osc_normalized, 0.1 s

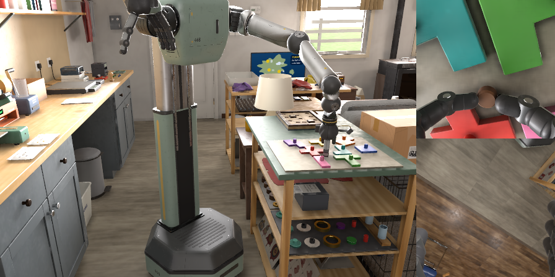R 430 -507 1294, 0 0 -100, 0 100 0, 126, tips 0 -75 145, 23 74 147, 0 74 147, -23 74 147. L 607 257 796, -6 13 -99, 41 -90 -14, 16, tips 0 19 129, 23 -99 132, 0 -15 131, -23 -97 134. Base. Camera 1276 -1068 1365, -69 64 -33, 69 73 -2

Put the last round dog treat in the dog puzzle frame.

[0.000, 0.000, 0.000, 0.000, 0.000, 0.000, -1.00, 0.000, 0.000, 0.000, 0.000, 0.000, 0.000, 0.000, 0.000, 0.000, 0.000, 0.000, 0.000, 0.000, 0.004, 0.033, 0.000, 0.000, 0.000, 0.99, 0.000, 0.000, 0.000, 0.000, 0.014, 0.005, 0.000, 0.000, 0.000, 0.000, 0.016, 0.016, 0.000, 0.000, 0.000]
